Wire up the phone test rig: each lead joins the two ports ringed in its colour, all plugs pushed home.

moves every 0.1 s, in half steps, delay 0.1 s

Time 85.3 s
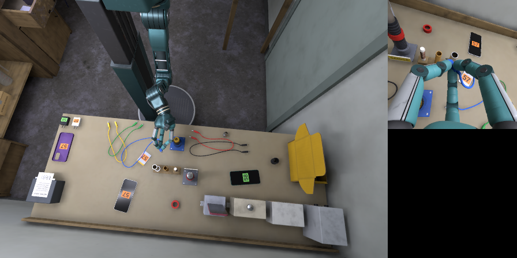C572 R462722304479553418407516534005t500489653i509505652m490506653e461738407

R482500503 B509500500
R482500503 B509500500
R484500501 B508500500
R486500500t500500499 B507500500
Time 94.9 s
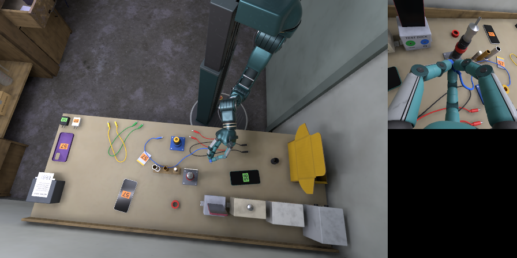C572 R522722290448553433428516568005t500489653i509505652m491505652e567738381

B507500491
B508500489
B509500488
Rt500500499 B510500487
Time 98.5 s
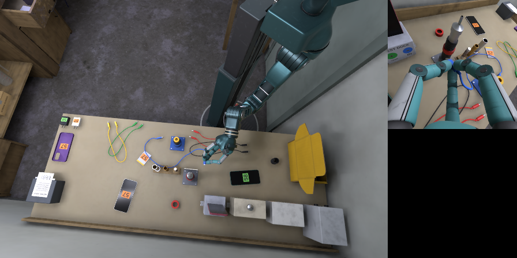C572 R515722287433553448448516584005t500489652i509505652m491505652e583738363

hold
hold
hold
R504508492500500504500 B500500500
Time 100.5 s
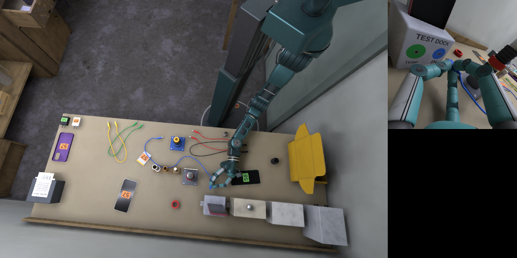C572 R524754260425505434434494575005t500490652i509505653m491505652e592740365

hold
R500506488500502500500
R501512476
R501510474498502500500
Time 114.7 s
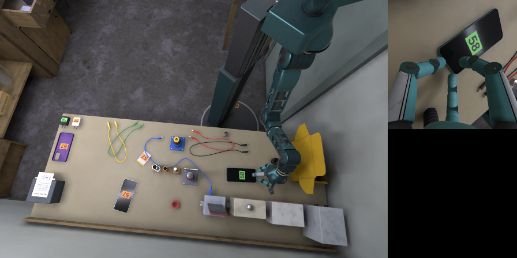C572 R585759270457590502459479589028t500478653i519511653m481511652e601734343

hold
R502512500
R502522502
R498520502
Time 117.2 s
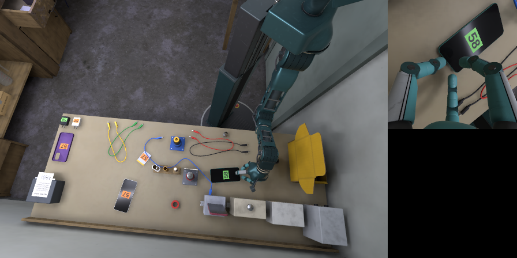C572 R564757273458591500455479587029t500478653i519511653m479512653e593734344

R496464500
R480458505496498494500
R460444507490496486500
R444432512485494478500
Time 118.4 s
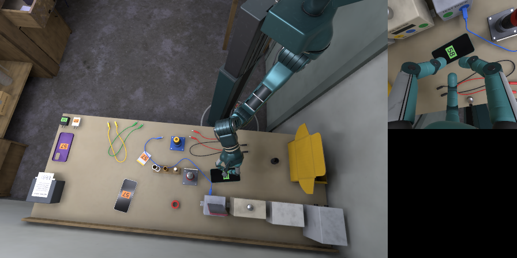C572 R537721277502594466444529578026t500479653i519511653m482511653e561722340

R446450510479490471500
R446448512479490473500
R444444512477492473500
R440440512477492473500
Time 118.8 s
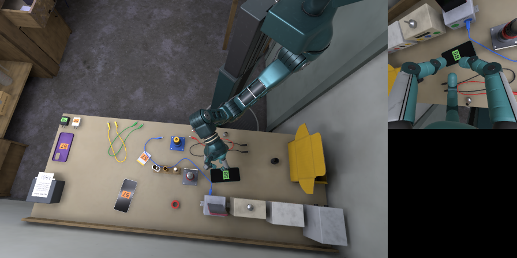C572 R526710279524585453448552567026t500479653i519511653m482511653e547714343

R438438512479492473500
R442444510483494479500
R452454510487494484500
R468466505492496490500
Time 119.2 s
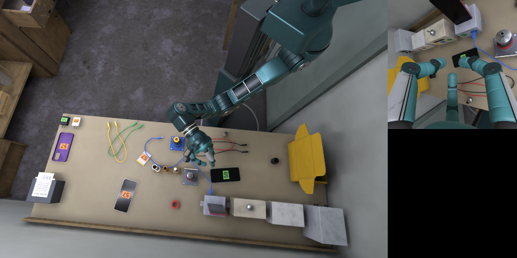C572 R514697281542572444456570556026t500479653i519511653m482511653e535703347

R482478503496498494500
R492490502
hold
hold
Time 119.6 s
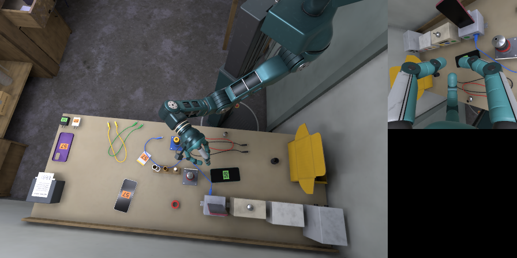C572 R510693282546568443458573553026t500479653i519511653m482511653e531697347

hold
B499500501
B496500503
R500500500 B490500507
B485500511
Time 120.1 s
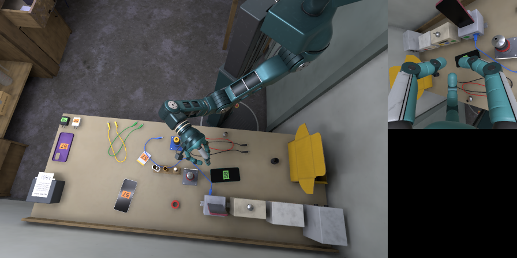C572 R510693282546568443457573553026t500479653i519511653m482511653e530697348

B479500515
B475500519
B470499523
R500500500 B465499526
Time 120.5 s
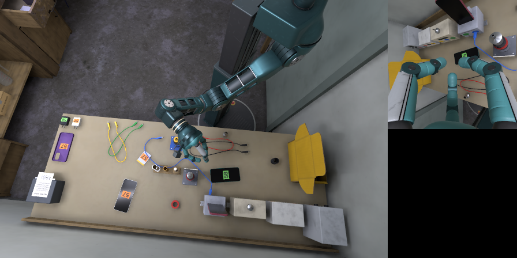C572 R509693285548568445455573551026t500479653i519511653m482511653e526697351

B460499528
B456499530
R498500502 B452498534
B448498537
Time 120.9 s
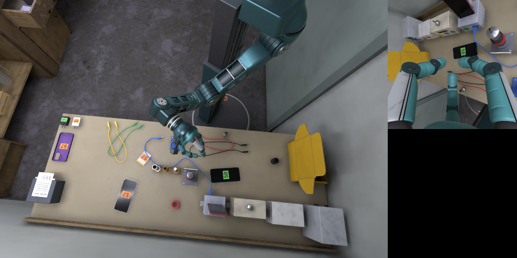C572 R505693291553568450450573547026t500479653i519511653m482511653e517697357

B445498539
B441498541
B438497545
B435497547
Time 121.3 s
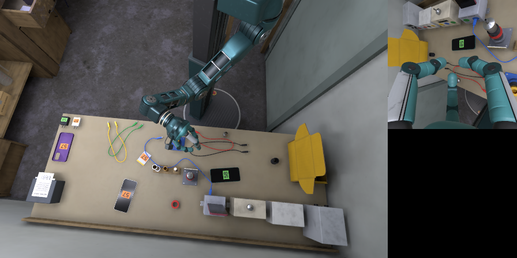C572 R500693298559568456445573541026t500479653i519511653m482511653e504697365

B433497547
B430497548
B428496551
R500500500 B427496552
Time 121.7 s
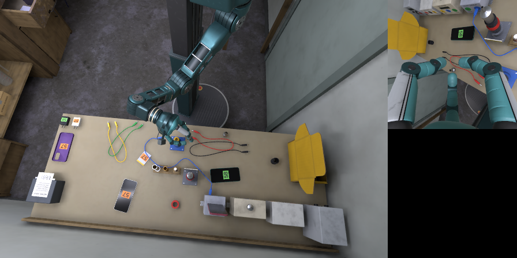C572 R492693305564568466440573532026t500479653i519511653m482511653e487697373

B426496552
B425496552
R500500498 B425496553
B425496552
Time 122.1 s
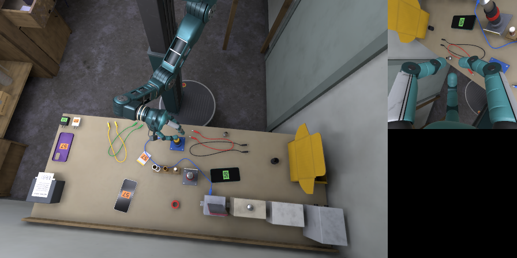C572 R483693312569568476435573522026t500479653i519511653m482511653e466697378

B425496552
B425496553
B427496552
B428496550
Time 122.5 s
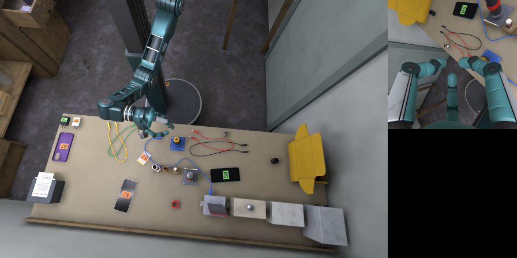C572 R472693317572568488433573511026t500479653i519511653m482511653e445697379

B430496549
B432496548
B434497545
B437497543
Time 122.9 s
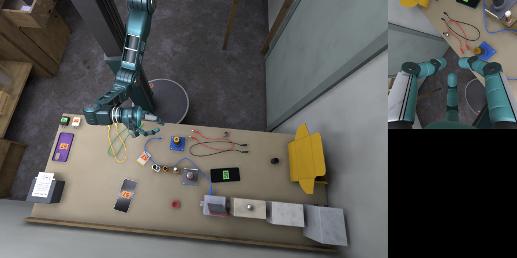C572 R461693321573568499432573501026t500479653i519511653m482511653e425697378

B440497542
B443497540
B447498535
B451498533
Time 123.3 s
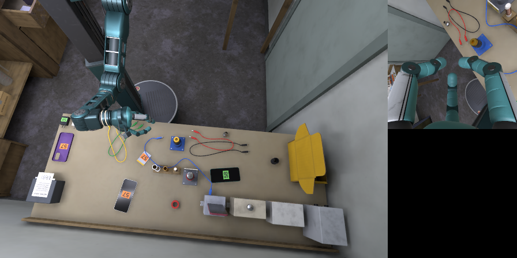C572 R452693322573568509432573492026t500479653i519511653m482511653e408697374

B455498530
B459498527
R500500500 B463499523
B468499519
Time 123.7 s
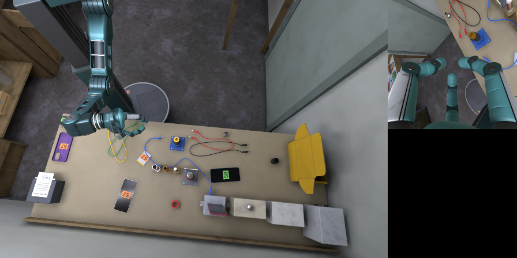C572 R445693322571568516433573485026t500479653i519511653m482511653e396697370

B473499516
R502500500 B478499512
B483500509
B488500506
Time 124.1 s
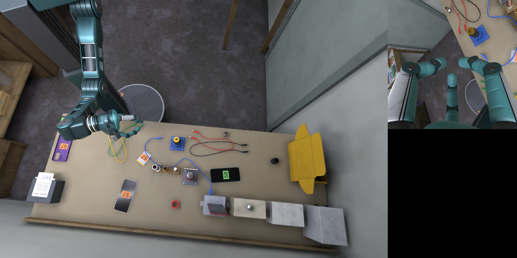C572 R440693321571568519434573482026t500479653i519511653m482511653e389697366

B494500504
hold
hold
hold
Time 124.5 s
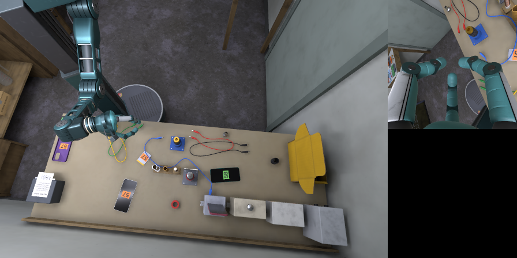C572 R438693321570568520434573482026t500479653i519511653m482511653e386697365

hold
hold
hold
hold
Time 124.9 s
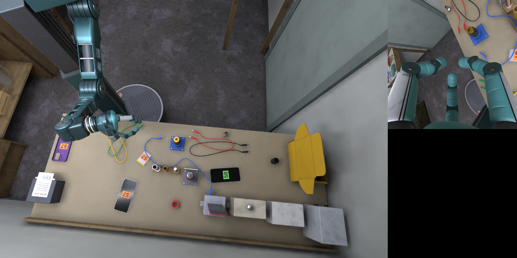C572 R439693321570568520434573481026t500479653i519511653m482511653e386697365

hold
R500506500e500506500
R500520500e500522500
R500538500e500538500
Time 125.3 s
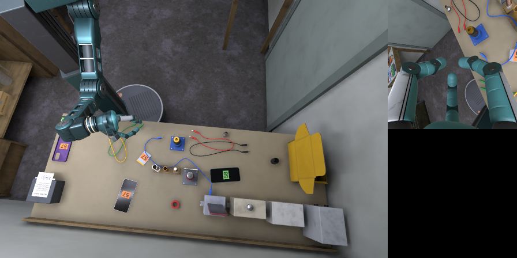C572 R439694321570568520434573481026t500479653i519511653m482511653e386697365

R500548500e500546502
R500552500e500548502
R500550500e500546502
R500544500e500544500
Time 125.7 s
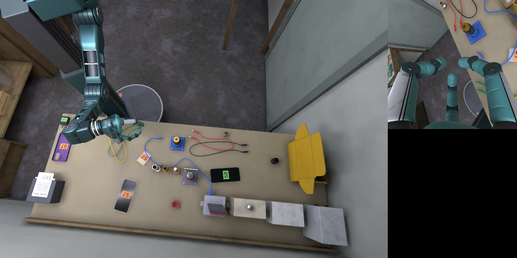C572 R439705321570568520434573481026t500479653i519511653m482511653e386706365

R500540500e500542500
R500534502e500540498
R500518502e500526498
R500504500
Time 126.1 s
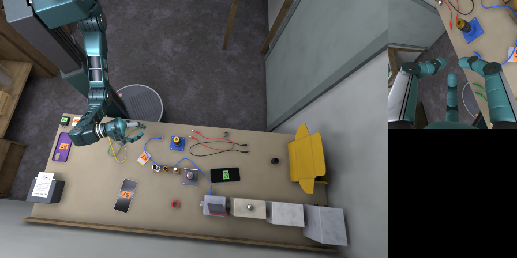C572 R439713321570568520434573481026t500479653i519511653m482511653e386716365

hold
hold
hold
R500504500
R500512500
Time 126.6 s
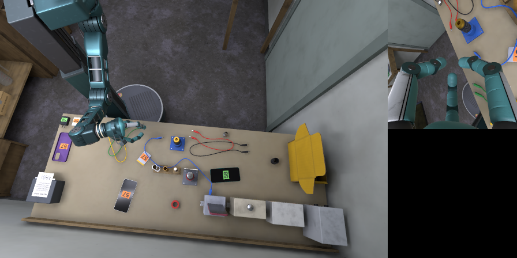C572 R439713321570568520434573481026t500479653i519511653m482511653e386716365

R500524502
R500544502
R500564502500502500500
R502580500
